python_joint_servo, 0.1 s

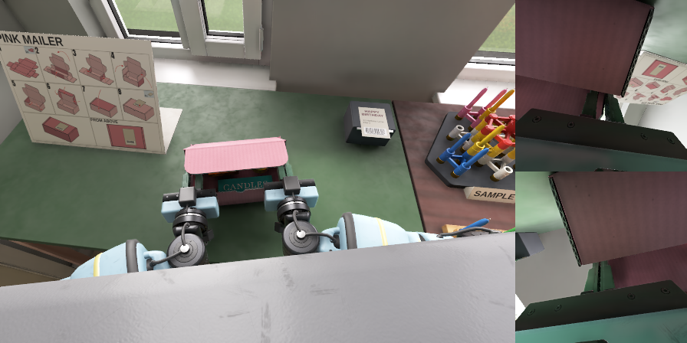R joints 52 30 -82 109 -51 -77 95, 496 -103 104, 99 0 -11, 0 100 1, 2. L joints 48 31 -77 109 -54 -74 94, 494 112 102, 100 1 -9, -1 100 -1, 14. Torso joints 446. Base. Head -6 58. Camera 160 -7 605, 53 -6 -85, -10 -99 0
right.servo_j([0.915, 0.530, -1.433, 1.895, -0.886, -1.349, 1.666])
right.gripper.move(0.002)
left.servo_j([0.835, 0.537, -1.348, 1.897, -0.941, -1.300, 1.641])
left.gripper.move(0.014)
torso.move(0.446)
base.move(0.000, 0.000, 0.000)
head.move(-0.104, 1.007)

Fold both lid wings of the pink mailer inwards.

right.servo_j([0.915, 0.527, -1.432, 1.892, -0.884, -1.352, 1.663])
right.gripper.move(0.000)
left.servo_j([0.837, 0.539, -1.346, 1.901, -0.934, -1.300, 1.636])
